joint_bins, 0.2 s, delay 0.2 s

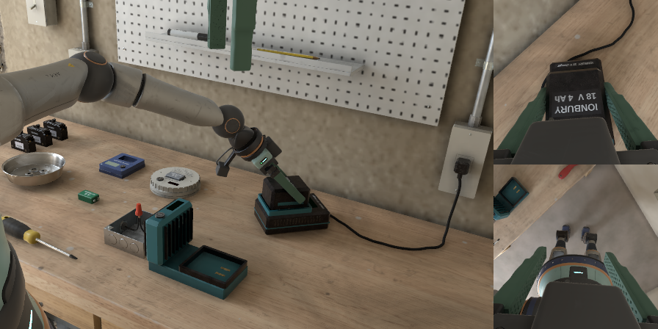R joints 159 -10 -128 52 -11 107 -132, 346 30 505, 0 0 -100, 0 -100 0, 80. L joints 90 60 -115 61 107 -25 -5, 636 501 87, 68 -1 -73, -2 -100 -1, 72. Torso joints 421. Camera 216 -453 608, 28 87 -41, 96 -28 6

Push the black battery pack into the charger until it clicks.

126 127 128 129 128 126 128 255 109 120 135 114 142 137 113 197 131
